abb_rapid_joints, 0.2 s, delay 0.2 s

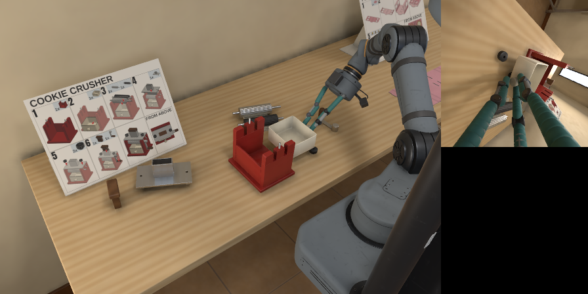R joints 76 -42 53 78 8 98 -142, 470 -186 83, 0 73 -68, -88 33 35, 22. Torso joints 771. Base. Camera -187 591 872, 62 -40 -67, -55 -83 -1
MoveAbsJ [76.0,-42.3,53.1,78.1,7.6,98.1,-141.9], vmax, fine, tool0;
g_MoveTo 22.5;
Set_torso [771.0];
Set_base [0.0,0.0,0.0];

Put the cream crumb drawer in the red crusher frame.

MoveAbsJ [74.7,-41.8,54.4,76.8,6.8,99.8,-143.3], vmax, fine, tool0;
g_MoveTo 13.0;
Set_base [0.0,0.1,0.0];
